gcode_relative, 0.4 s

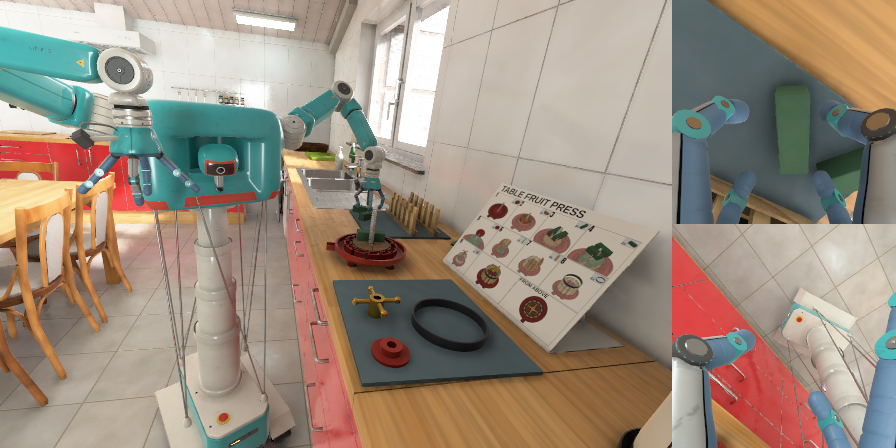R 372 -240 247, 1 1 -100, -95 31 -1, 62, tips 0 -38 123, 95 0 110, 0 38 123, -95 0 110. L 152 602 72, 0 1 -100, -65 -76 -1, 72, tips 0 43 123, 43 0 123, 0 -43 123, -43 0 123. Base. Camera 1059 -322 416, -73 60 -32, 62 78 8

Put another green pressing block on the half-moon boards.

T1 G91 G1 X0.0 Y0.0 Z0.0 A0.0 B0.0 C0.0 S62.4
T2 G91 G1 X-7.4 Y7.3 Z-13.9 A-0.2 B0.1 C1.8 S72.8
